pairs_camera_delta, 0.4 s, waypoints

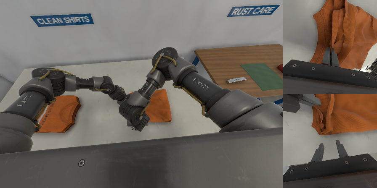R -33 184 641, -12 31 94, 99 -1 13, 40. L -71 85 775, 42 46 78, 90 -28 -32, 3. Base. Head -5 58. Camera 735, 0 -53 -85

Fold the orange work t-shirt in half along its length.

R: position x=-1 y=+1 z=+1 rotation rx=-0.5 ry=+0.1 rz=-0.1 | L: position x=-1 y=+0 z=+0 rotation rx=-0.1 ry=-0.2 rz=+0.1 grip=+13 | base forward=+0 left=+0 turn_left=+0.0
